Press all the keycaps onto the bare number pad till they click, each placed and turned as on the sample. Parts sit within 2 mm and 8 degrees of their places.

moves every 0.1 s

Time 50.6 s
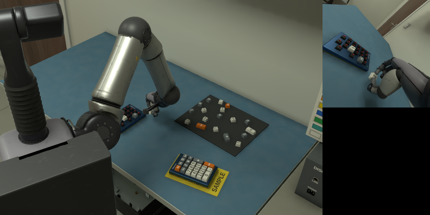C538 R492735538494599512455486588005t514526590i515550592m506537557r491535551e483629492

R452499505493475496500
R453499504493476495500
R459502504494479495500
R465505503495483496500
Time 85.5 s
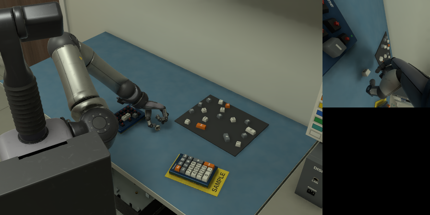C538 R502741524525588459585500552012t514522590i515557592m505537563r492534556e432645499

R497504503500503500500
R494509506500505500500
R494513506500505500500e506510507
R496514503e505512507
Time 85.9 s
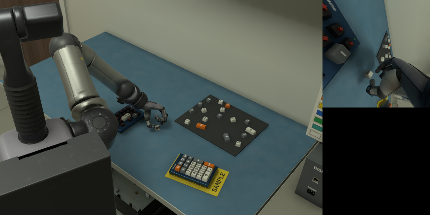C538 R500743525523588458587500549012t514522590i515557592m505537563r492534556e433647501

R498512500
R499509499
hold
hold
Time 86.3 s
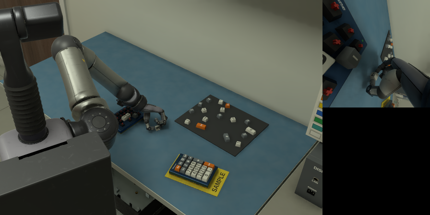C538 R500746526523587457588500548012t514522590i515557592m505537563r492534556e433649502

hold
Rt500504500i500495500
Rt500505500
Ri500494500
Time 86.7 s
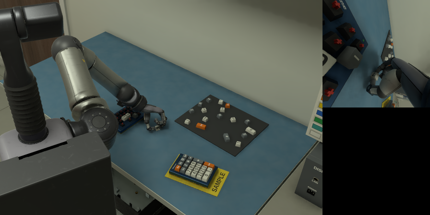C538 R500747526523588457588500548008t514525591i515553592m505537563r492534556e433649502

Ri501494500
Rt500498500i500498499r500500499
Rt500499499m500500498r500500498
Rt500501499i500497498m500500497r500500497
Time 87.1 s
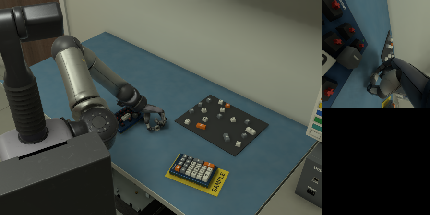C538 R500747526523588457588500548008t514524591i515551592m505537562r492534555e433649502

R500497499t501503499
R500494499501500500500m500500498r500500498
R500491499504500502500m500500498
R500490499508500504500t500502499r500501499
